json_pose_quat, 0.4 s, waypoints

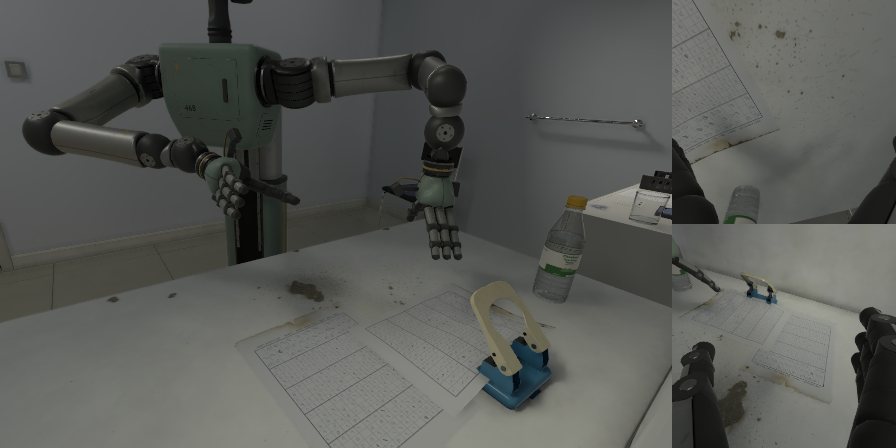R 445 334 1027, 32 92 -23, 94 -28 20, 126, tips 0 -76 145, 23 74 147, 0 74 147, -23 74 147. L 266 629 925, -1 -2 -100, -91 -41 1, 126, tips 0 102 125, 23 -102 129, 0 -101 129, -23 -102 130. Camera 997 614 1206, -91 -24 -34, -27 96 5
{"right": {"position": [0.445, 0.334, 1.027], "rotation": [0.305, -0.589, -0.519, -0.540], "gripper": 0.126, "thumb": [0.000, -0.076, 0.145], "index": [0.023, 0.074, 0.147], "middle": [0.000, 0.074, 0.147], "ring": [-0.023, 0.074, 0.147]}, "left": {"position": [0.266, 0.629, 0.925], "rotation": [0.010, 0.840, -0.543, 0.003], "gripper": 0.126, "thumb": [0.000, 0.102, 0.125], "index": [0.023, -0.102, 0.129], "middle": [0.000, -0.101, 0.129], "ring": [-0.023, -0.102, 0.130]}}

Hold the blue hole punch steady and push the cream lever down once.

{"done": true}
